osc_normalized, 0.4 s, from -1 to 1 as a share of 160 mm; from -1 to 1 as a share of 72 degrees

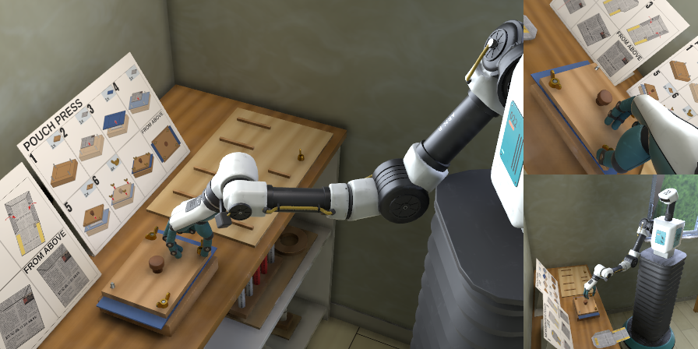R 597 -237 867, 0 1 -100, 99 -14 0, 38, tips 15 20 125, 24 73 125, 6 74 125, -10 40 66, -21 39 60. Base. Camera 510 906 2001, -4 -77 -63, -100 7 -1

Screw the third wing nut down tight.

[0.113, -0.051, 0.002, 0.000, 0.000, 0.000, 0.44, -0.002, 0.006, 0.001, 0.000, 0.000, 0.000, 0.000, 0.000, 0.000, 0.000, 0.000, 0.000, 0.000, 0.000, 0.000, 0.000, 0.000, 0.000]
